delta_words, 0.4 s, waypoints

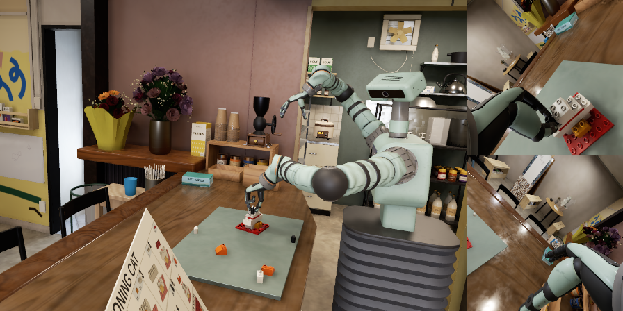R 265 105 1494, 0 100 0, -95 0 30, 81, tips 13 -10 103, 18 89 104, 3 90 105. L 98 430 1208, 0 100 0, 88 0 -47, 5, tips 13 -27 104, 13 -51 105, 6 -38 53. Base. Camera 526, 1 19 98, 100 -6 0

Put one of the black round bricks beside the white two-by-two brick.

R right 0 tipaway 0 L down 4 away 1 tipaway 0 close 5t501493498i501507498m500500500 B500500500
